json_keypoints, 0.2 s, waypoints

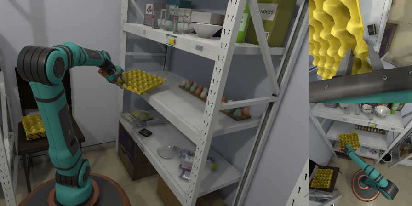R 481 -272 965, 23 -60 -76, -48 61 -63, 32. Base. Camera -827 -140 1410, 89 -24 -39, -22 -97 10
{"arm": {"points": [453.5, -199.9, 1056.4, 493.9, -288.2, 981.2, 468.6, -256.3, 948.4]}, "base": [0.0, 0.0, 0.000]}

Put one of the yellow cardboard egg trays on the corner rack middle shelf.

{"arm": {"points": [453.8, -264.7, 1066.4, 479.6, -356.0, 988.8, 459.4, -322.2, 958.3]}, "base": [-0.2, 0.0, 0.000]}
